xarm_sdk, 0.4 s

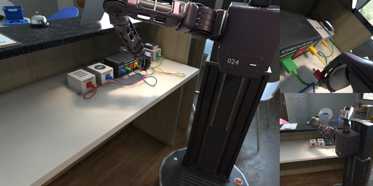R -96 -455 809, -9 4 -99, -99 11 10, 6, tips 14 26 105, 18 48 106, 3 42 107, -11 38 103, -23 40 92. Base. Camera 859 -68 1257, -80 -33 -51, -40 91 4
arm.set_servo_cartesian([-95.9, -454.6, 809.4, 174.4, 1.8, -96.6])
arm.set_gripper_position(66)
arm.move_thumb(14.4, 26.3, 105.3)
arm.move_index(17.8, 48.0, 106.2)
arm.move_middle(2.6, 42.4, 106.9)
arm.move_ring(-10.6, 38.4, 102.6)
arm.move_little(-22.9, 40.2, 91.9)
base.move(0.0, 0.0, 0.0)

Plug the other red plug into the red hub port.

arm.set_servo_cartesian([-116.6, -488.8, 798.7, 174.3, 1.2, -96.1])
arm.set_gripper_position(0)
arm.move_thumb(13.6, 41.2, 101.0)
arm.move_index(17.2, 39.0, 103.2)
arm.move_middle(3.7, 36.2, 103.8)
arm.move_ring(-10.1, 38.7, 101.8)
arm.move_little(-22.8, 40.1, 91.9)
base.move(0.1, 0.0, 0.0)
